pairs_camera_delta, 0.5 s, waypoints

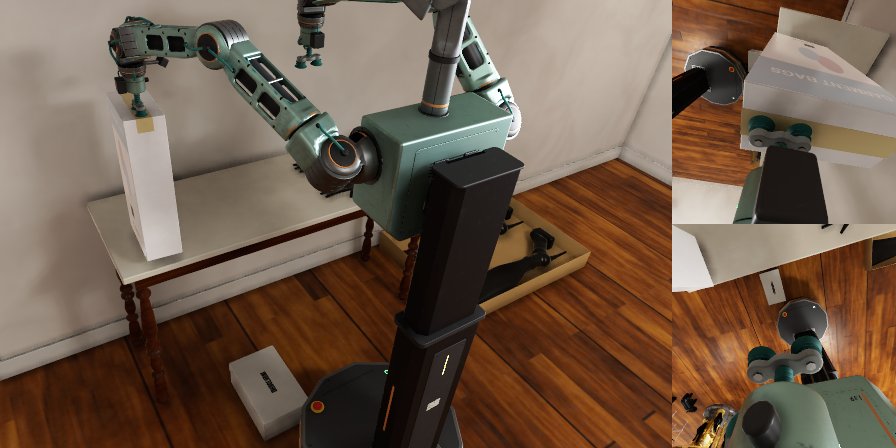R -73 -423 1468, -8 79 60, 84 -27 47, 40. L -533 -306 1492, -6 80 60, -48 -55 68, 0. Camera 1942, 8 -79 -60

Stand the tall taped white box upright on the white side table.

R: position x=+2 y=+0 z=-1 | L: position x=-19 y=-32 z=+48 rotation rx=+1.6 ry=-3.2 rz=-1.3
